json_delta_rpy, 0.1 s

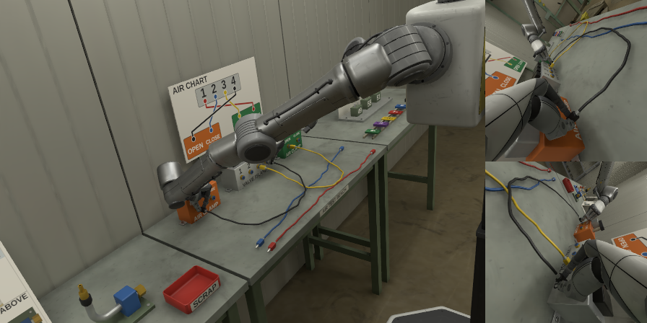R 762 -79 60, 42 4 -90, -2 100 4, 2, tips 16 37 133, 18 61 135, 7 49 67, -11 46 60. L 755 342 61, 31 -7 -95, 2 100 -7, 1, tips 16 -38 134, 17 -62 135, 7 -48 68, -11 -46 61. Base. Camera -228 1085 720, 65 -65 -39, -75 -64 -16

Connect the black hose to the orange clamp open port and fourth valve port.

{"right": {"grip": 0.00}, "left": {"position": {"x": 0.6, "y": -0.9, "z": 1.0}, "grip": 0.00}}
